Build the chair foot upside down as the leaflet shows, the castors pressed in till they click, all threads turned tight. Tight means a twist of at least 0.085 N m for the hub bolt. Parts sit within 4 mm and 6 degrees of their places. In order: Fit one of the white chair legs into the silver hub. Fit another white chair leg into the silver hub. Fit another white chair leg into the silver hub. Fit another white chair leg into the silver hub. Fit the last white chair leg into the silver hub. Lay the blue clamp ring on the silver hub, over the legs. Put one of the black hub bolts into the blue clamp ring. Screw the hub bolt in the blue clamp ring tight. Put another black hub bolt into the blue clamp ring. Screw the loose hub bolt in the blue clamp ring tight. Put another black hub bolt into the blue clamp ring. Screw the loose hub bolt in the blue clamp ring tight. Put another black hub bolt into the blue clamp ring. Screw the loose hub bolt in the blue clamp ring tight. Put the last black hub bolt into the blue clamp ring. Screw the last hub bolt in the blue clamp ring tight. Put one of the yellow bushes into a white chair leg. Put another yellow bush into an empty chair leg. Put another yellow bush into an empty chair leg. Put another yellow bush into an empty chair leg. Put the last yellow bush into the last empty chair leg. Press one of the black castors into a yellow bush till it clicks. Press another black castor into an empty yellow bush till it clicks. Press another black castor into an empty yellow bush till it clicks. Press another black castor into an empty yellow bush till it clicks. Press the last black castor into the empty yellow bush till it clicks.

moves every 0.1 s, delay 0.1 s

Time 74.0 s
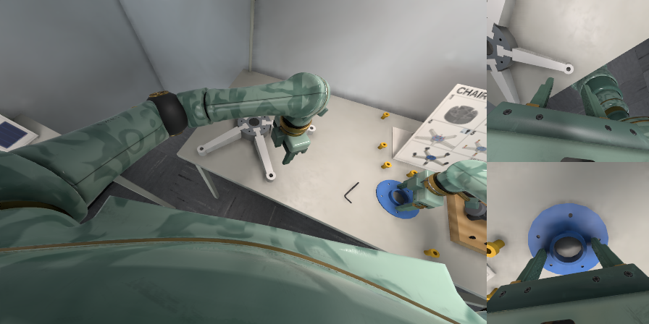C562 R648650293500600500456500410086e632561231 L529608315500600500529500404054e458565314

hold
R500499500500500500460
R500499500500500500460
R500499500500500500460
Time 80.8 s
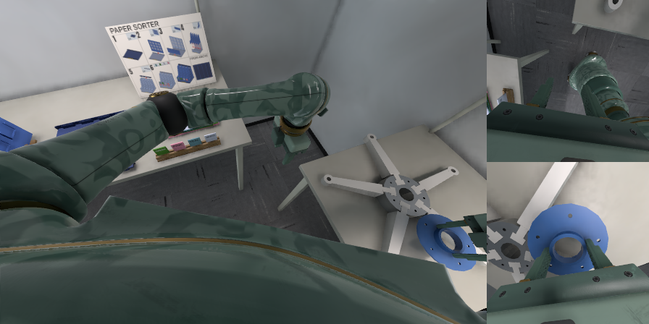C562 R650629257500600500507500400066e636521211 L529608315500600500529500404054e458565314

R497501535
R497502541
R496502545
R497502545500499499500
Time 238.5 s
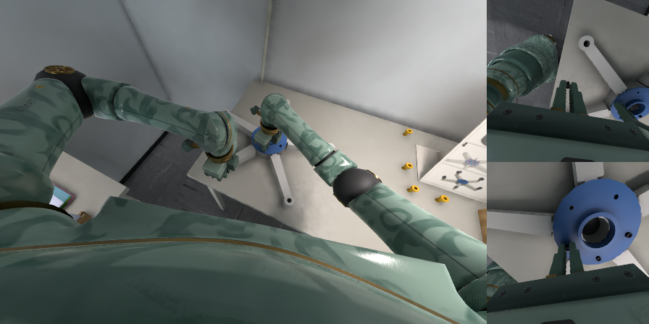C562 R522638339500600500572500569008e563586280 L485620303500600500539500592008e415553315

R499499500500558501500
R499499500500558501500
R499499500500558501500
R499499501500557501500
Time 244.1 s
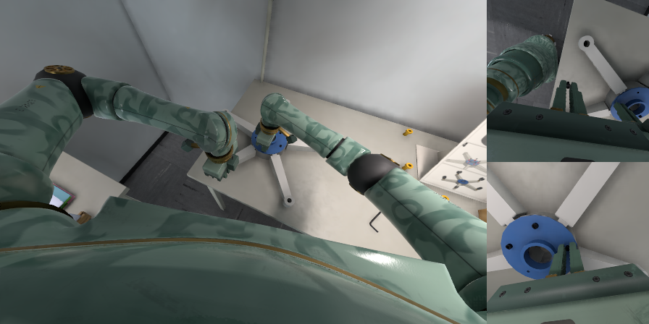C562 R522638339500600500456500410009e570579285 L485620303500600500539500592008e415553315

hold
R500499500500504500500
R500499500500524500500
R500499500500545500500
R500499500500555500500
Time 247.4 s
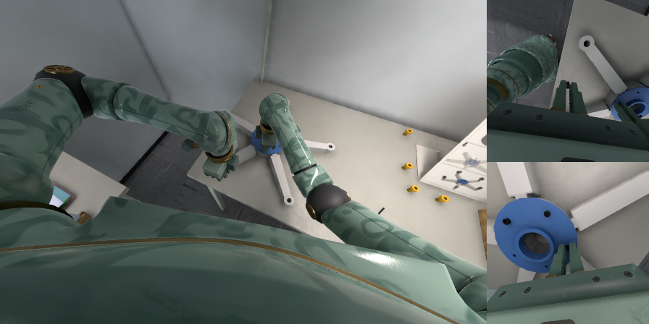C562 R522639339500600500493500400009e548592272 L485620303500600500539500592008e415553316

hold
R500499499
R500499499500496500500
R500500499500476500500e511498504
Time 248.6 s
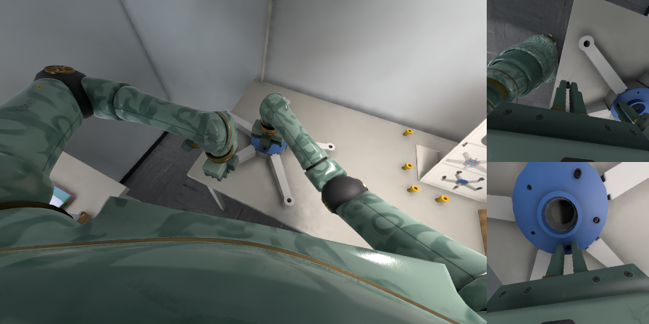C562 R522638339499600500599501484016e560589277 L485620303500600500539500592008e415553315

R500500500500442500500
R501500500500443499500
R500500500500442500500
R500499500500443500500
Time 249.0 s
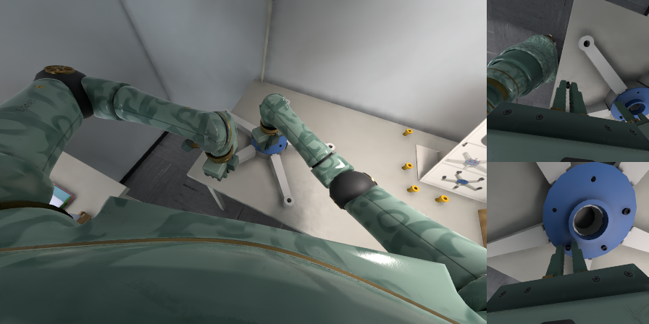C562 R522638339500600501577500563016e563586279 L485620303500600500539500592008e415553315

R500500499500442500500
R500499499501442500500
R500500499501442500500
R500499500501443500500
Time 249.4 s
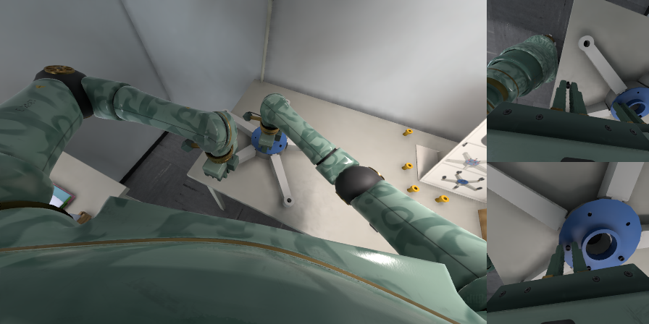C562 R522638339499600500504500600016e566584281 L485620303500600500539500592008e415553315

R501499500500443500500
R500500500500442500500
R500500500501442500500
R500499499501442500500
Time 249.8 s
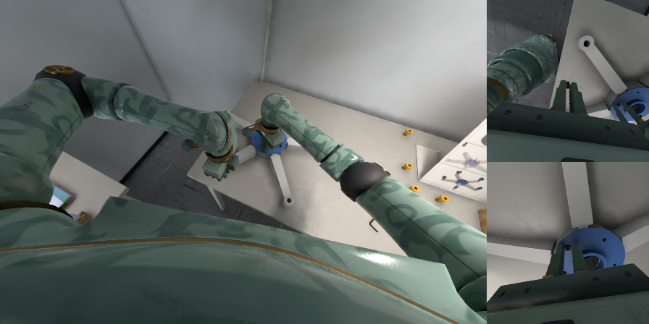C562 R522639339499600500437500577016e567583283 L485620303500600500539500592008e415553315

R500499499501443500500
R500500500501441500500
R500500500501441499500
R500499499500442500500
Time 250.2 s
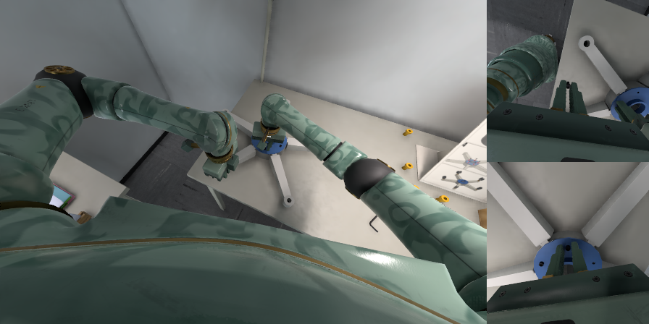C562 R522638339499600500400499504016e569581284 L485620303500600500539500592008e415553315

R500499499500446500500
R500500500500466500500
R500500500500487500500
hold
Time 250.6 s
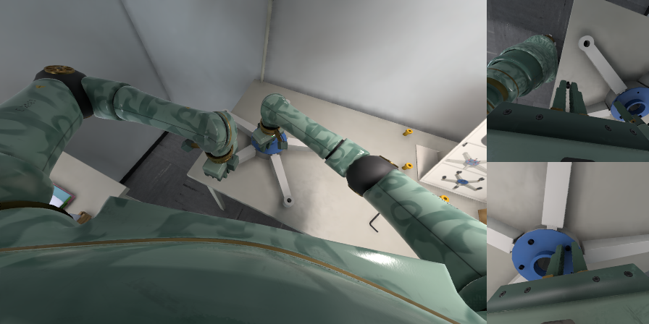C562 R522639339499600500423500436016e570580285 L485620303500600500539500592008e415553315

hold
R500499500501477500500
R500499500501457500500
R500499499500466500500
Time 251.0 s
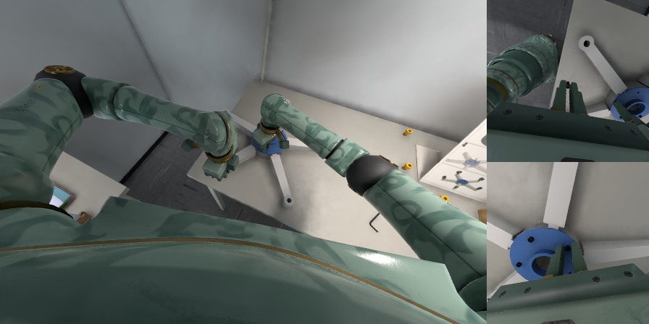C562 R522638339499600501438500421016e570579285 L485620303500600500539500592008e415553315

R500500499500487500500
hold
hold
R500499500500500500484
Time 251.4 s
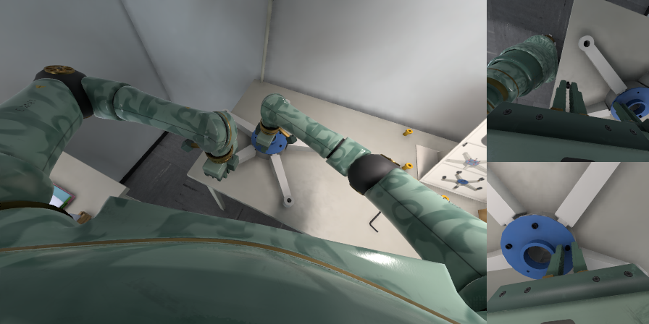C562 R522638339499600501456500410016e570579285 L485620303500600500539500592008e415553315

hold
hold
hold
R500500499500504500500
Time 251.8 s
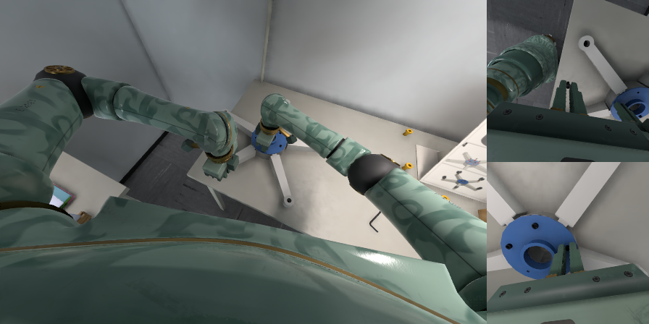C562 R522638339499600500456500410009e570579285 L485620303500600500539500592008e415553315

R500500499500524500500
R500500499499545500500
R500500499499556500500
R500499499500557500500
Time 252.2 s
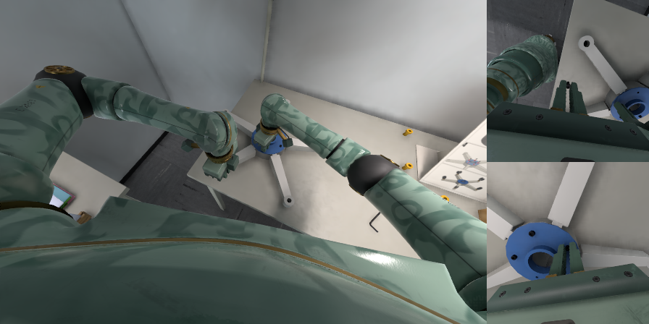C562 R522638339499600500423500437009e570580285 L485620303500600500539500592008e415553315

R500499500500558500500
R500499500500558501500
R500499500500558501500
R500499500499558500500
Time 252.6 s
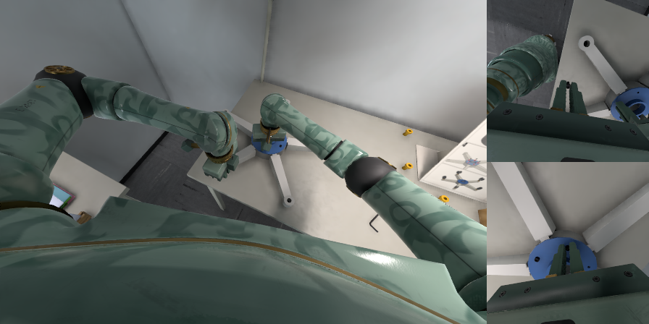C562 R522639339499600501401499516009e569581284 L485620303500600500539500592008e415553315

R500499500499558500500
R500499500500558500500
R500499500500558500500
R500499500500558500500
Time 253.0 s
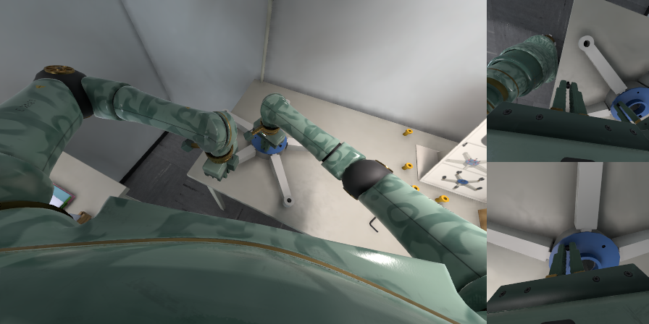C562 R522639339499600500437499578009e568582283 L485620303500600500539500592008e415553315

R500499500500558500500e494507495
R500499500500558501500
R500499500500559501500
R500499500499558501500
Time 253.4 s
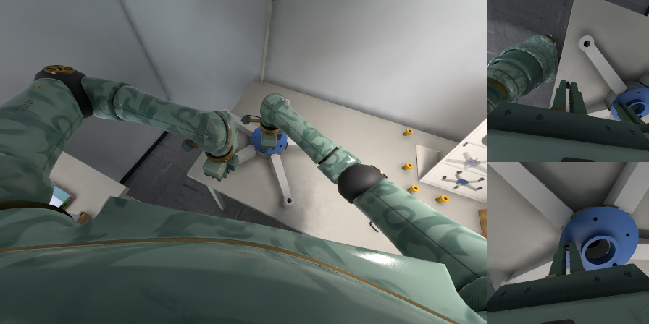C562 R522638339499600501528500596009e565585281 L485620302500600500539500592008e415553315

R500499500499557500500
R500499500499557500500
R500499500500557500500
R500499500500558501500
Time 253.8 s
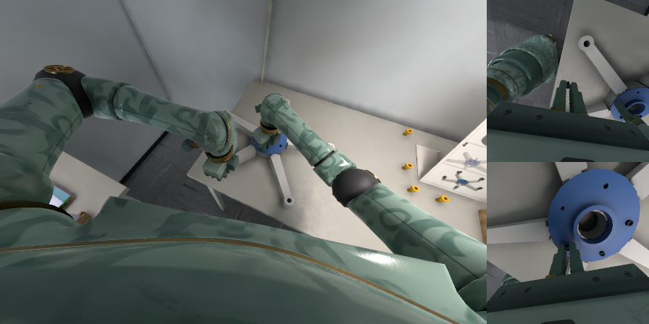C562 R522639339500600500590500544009e562587279 L485620303500600500539500592008e415553315

R499499500500558501500
R499499500500558500500
R499499500500557500500
R499499500500558501500
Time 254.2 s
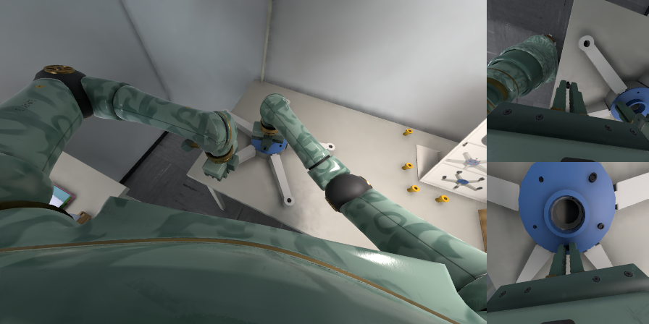C562 R522639339499600500596501472009e559589277 L485620303500600500539500592008e415553315

R499498500500557501500
R499498500500558501500
R499498501500557500500e486503494
R499498501500554500500
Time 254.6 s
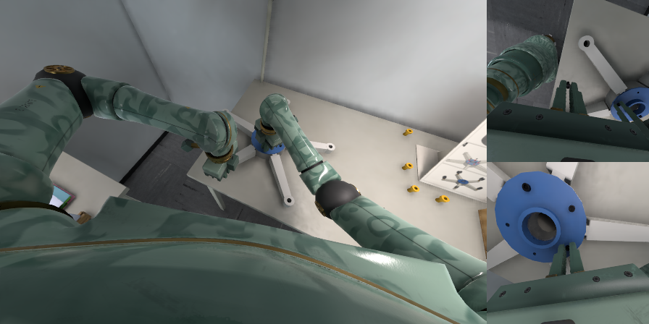C562 R522639339499600500543500410009e553591274 L485620302500600500539500592008e415553315

R499498501500534501500
R499498501500514501510
R499498501501502500507
hold
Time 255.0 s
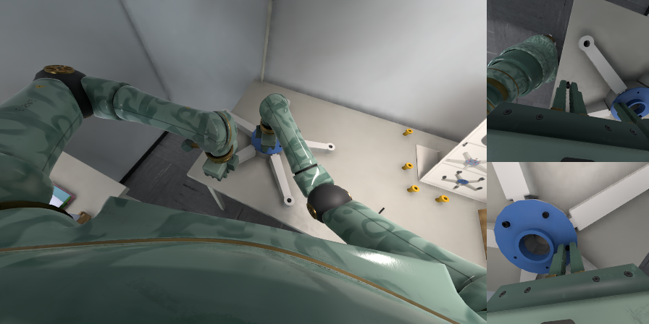C562 R522639339499600500493500400019e549592273 L485620303500600500539500592008e415553315

R500500499500500500500
R501500499500496500500
R500500499500476500500
R500500499500455500500e515497506
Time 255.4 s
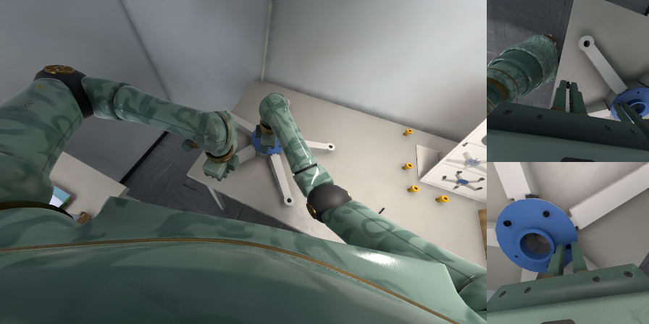C562 R522638339499600500495500400016e550592272 L485620303500600500539500592008e415553315

R500500499500445500500
R501500500500442500500
R500499500500442500500
R500499500501442500500
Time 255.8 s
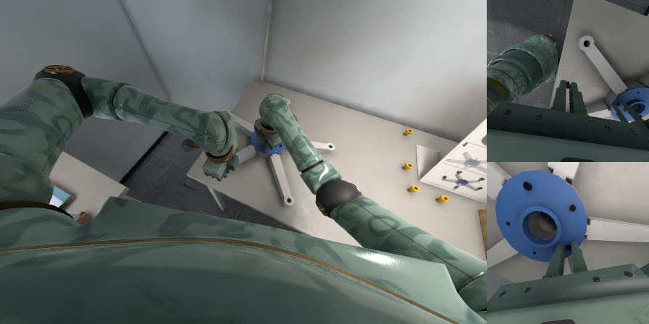C562 R522639339499600500562501422016e555591275 L485620303500600500539500592008e415553315

R501500499501442500500
R500500499500442500500
R500500499500442500500
R500499500500442500500
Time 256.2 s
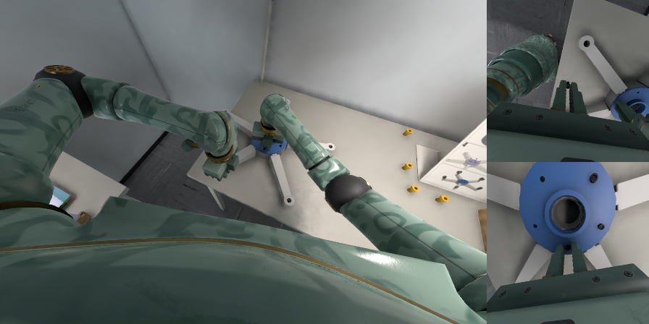C562 R522639339499600500600501495016e560589277 L485620303500600500539500592008e415553315

R501499500501442500500
R500499500501443500500
R500500499500443499500
R500500499500442499500
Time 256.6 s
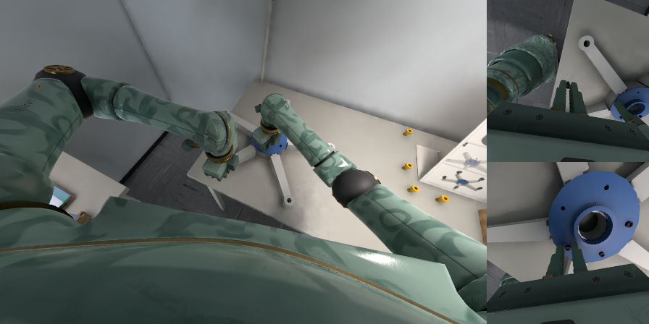C562 R522638339499600500563500578016e564586280 L485620303500600500539500592008e415553315

R500499500500442500500
R500499500501442500500
R500500500501442500500
R500500499500442500500
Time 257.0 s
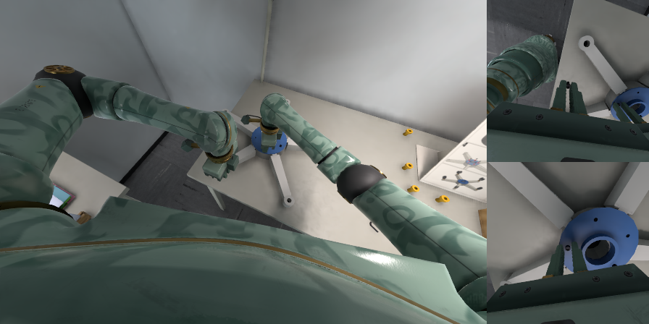C562 R522638339499600500495500600016e566584281 L485620303500600500539500592008e415553315

R500500499500443500500
R500499500501442500500
R500499500501441500500
R500499499500442500500
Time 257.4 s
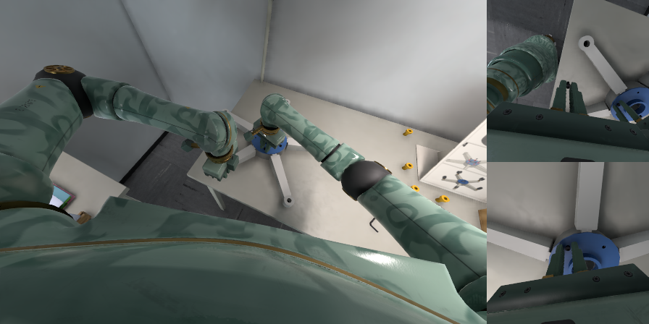C562 R522638339499600500416499554016e568582283 L485620303500600500539500592008e415553315

R501500499500442500500
R500500500501442500500
R500500500501442500500
R500499499500446500500
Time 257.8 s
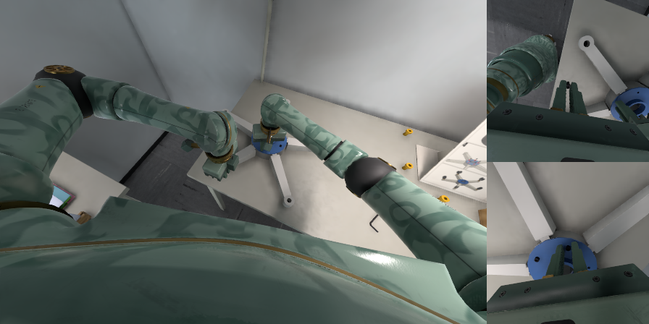C562 R522639339499600500402499482016e569580284 L485620303500600500539500592008e415553315

R500499500500465500500
hold
R500500499500498500500
hold
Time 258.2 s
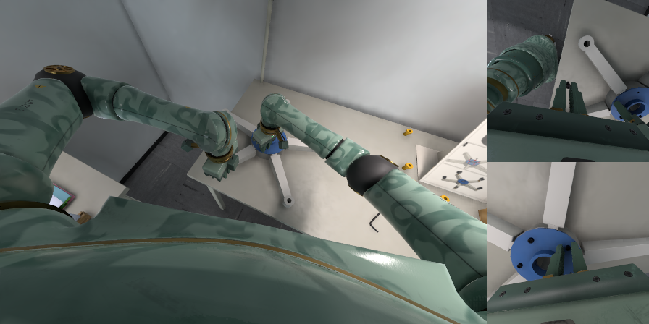C562 R522638339499600500423500436016e570580285 L485620303500600500539500592008e415553315

hold
R500499500500477500500
R500499500501458500500
R500499500501466500500
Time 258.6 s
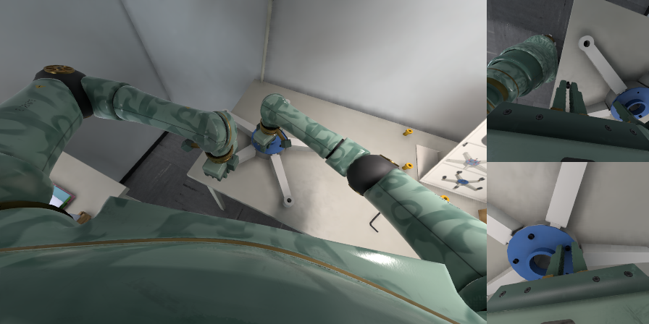C562 R522638339499600500445500416016e570579285 L485620303500600500539500592008e415553315

R500500500500486500500
hold
hold
R500499499500501500484
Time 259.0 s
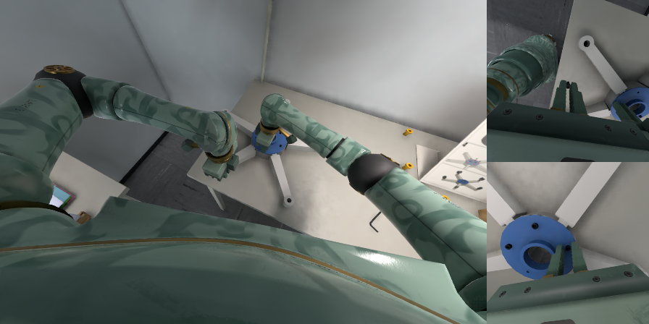C562 R522639339499600500456500410016e570579285 L485620303500600500539500592008e415553315

hold
R500500499500500500500
hold
R500500499500504500500
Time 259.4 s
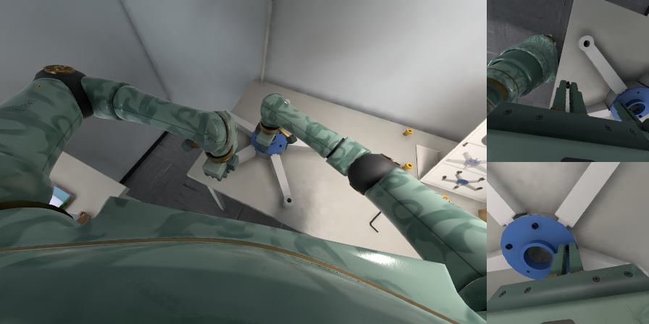C562 R522638339499600500456500410008e570579285 L485620303500600500539500592008e415553315

R500500499500523500500
R500500499500544500500
R500500499499555500500
R500500499499558501500
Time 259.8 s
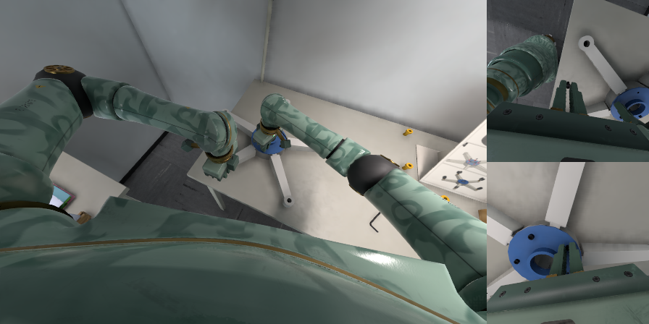C562 R522638339500600501423500437008e570579285 L485620302500600500539500592008e415553315

R500500499500558500500
R500500499500558500500
R500500499499558500500
R500500499499558500500
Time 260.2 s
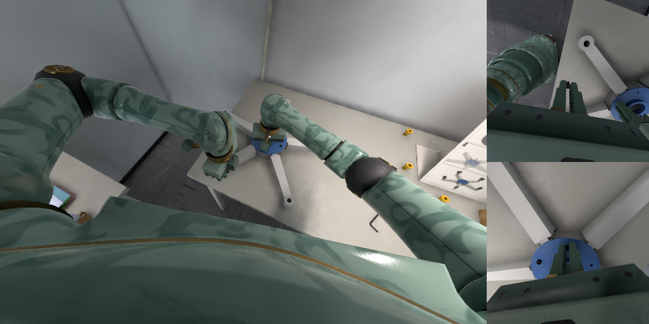C562 R522638339499600500403499525008e569581284 L485620303500600500539500592008e415553315

R500500499499558500500
R500500500500557501500
R500500500500558501500
R500500500499558500500
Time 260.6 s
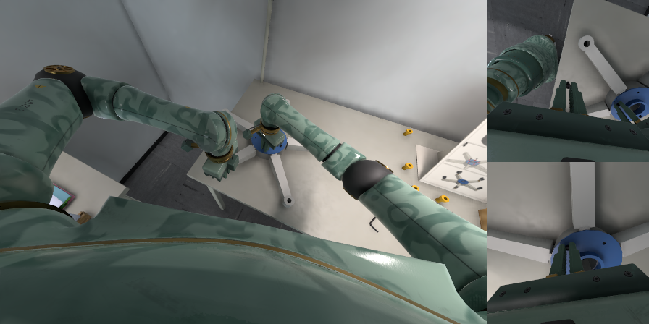C562 R522639339499600501455499589008e568582283 L485620303500600500539500592008e415553315

R500500500499558500500
R500500500500558500500
R500500500500557500500e493507494
R500500500500557501500
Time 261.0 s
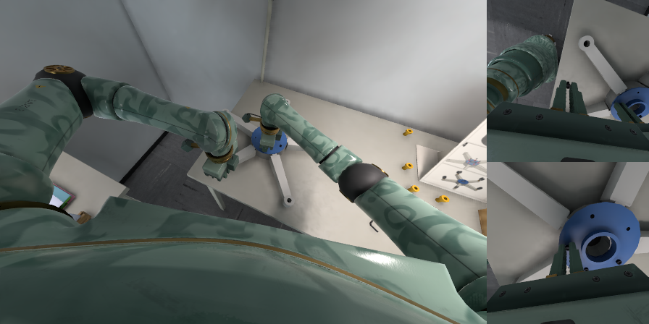C562 R522639339500600500537500593008e566584281 L485620303500600500539500592008e415553315

R500499500500558501500
R500499500499558501500
R500499500499558501500
R499499500500558500500
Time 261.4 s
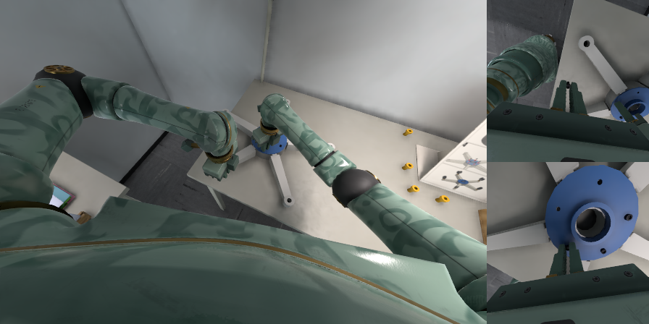C562 R522639339499600500590501544008e564586279 L485620303500600500539500592008e415553315

R499499500500557500500
R499499500500558501500
R499499500500558501500
R499499500500557501500
